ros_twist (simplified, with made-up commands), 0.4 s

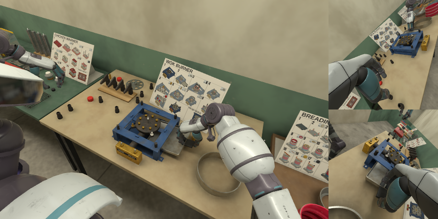R 651 -252 72, 9 -13 -99, 1 99 -13, 36, tips 21 31 153, 34 87 154, 9 88 155. L 499 435 241, 1 0 -100, -83 56 -1, 36, tips 21 -30 153, 33 -86 155, 9 -86 154. Base. Camera 102 -351 768, 67 30 -68, 46 -88 6

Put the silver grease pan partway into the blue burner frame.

right_twist: {linear: {x: -0.008, y: 0.053, z: -0.017}, angular: {x: 0.05, y: 0.01, z: 0.06}}
right_gripper: {position: 0.021}
right_thumb: {thumb_x: 0.000, thumb_y: 0.000, thumb_z: 0.000}
right_index: {index_x: 0.000, index_y: 0.000, index_z: 0.000}
right_middle: {middle_x: 0.000, middle_y: 0.000, middle_z: 0.000}
left_twist: {linear: {x: 0.000, y: 0.000, z: 0.000}, angular: {x: 0.00, y: 0.00, z: 0.00}}
left_gripper: {position: 0.036}
left_thumb: {thumb_x: 0.000, thumb_y: 0.000, thumb_z: 0.000}
left_index: {index_x: 0.000, index_y: 0.000, index_z: 0.000}
left_middle: {middle_x: 0.000, middle_y: 0.000, middle_z: 0.000}
cmd_vel: {linear: {x: 0.000, y: 0.000}, angular: {z: 0.000}}
